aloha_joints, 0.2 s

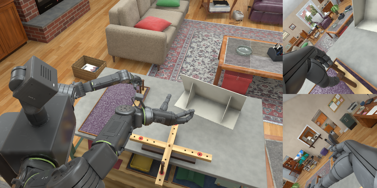R joints 139 24 -117 118 -144 65 26, 560 23 602, 68 73 -1, 72 -68 -15, 81, tips 13 -10 103, 18 89 104, 3 90 105, -11 90 102, -24 88 86. L joints -16 50 28 95 22 -64 45, 409 638 153, 9 11 -99, -59 -79 -14, 33, tips 13 -16 105, 17 -62 105, 3 -62 105, -10 -63 102, -23 -64 92. Torso joints 876. Base. Camera 416 -528 1165, 1 73 -68, 100 -2 -1
[-0.278, 0.870, 0.483, 1.663, 0.380, -1.122, 0.783, 0.41, 0.013, -0.016, 0.105, 0.017, -0.062, 0.105, 0.003, -0.062, 0.105, -0.010, -0.063, 0.102, -0.023, -0.064, 0.092, 2.431, 0.422, -2.043, 2.057, -2.507, 1.134, 0.459, 1.00, 0.013, -0.010, 0.103, 0.018, 0.089, 0.104, 0.003, 0.090, 0.105, -0.011, 0.090, 0.102, -0.024, 0.088, 0.086, 0.876, 0.000, 0.000, 0.000]

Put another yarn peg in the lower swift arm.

[-0.275, 0.863, 0.473, 1.645, 0.368, -1.107, 0.784, 0.41, 0.013, -0.016, 0.105, 0.017, -0.062, 0.105, 0.003, -0.062, 0.105, -0.010, -0.062, 0.102, -0.024, -0.063, 0.092, 2.431, 0.422, -2.043, 2.058, -2.507, 1.134, 0.459, 1.00, 0.013, -0.010, 0.103, 0.018, 0.089, 0.104, 0.003, 0.090, 0.105, -0.011, 0.090, 0.102, -0.024, 0.088, 0.086, 0.876, 0.000, 0.000, 0.000]
